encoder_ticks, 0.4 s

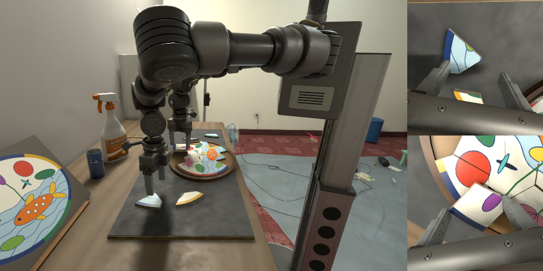R joints 85 -12 -110 58 -71 6 87, 541 46 69, 0 0 -100, -97 25 0, 84. L joints 93 49 -121 104 -61 -5 -31, 475 374 68, 0 0 -100, 10 -100 0, 78. Torso joints 875. Camera 153 883 449, 29 -89 -34, -95 -32 2
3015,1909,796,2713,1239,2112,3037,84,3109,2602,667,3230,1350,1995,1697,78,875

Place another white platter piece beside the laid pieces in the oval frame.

3000,1864,795,2651,1233,2116,3127,75,3104,2629,657,3198,1363,2002,1629,78,870
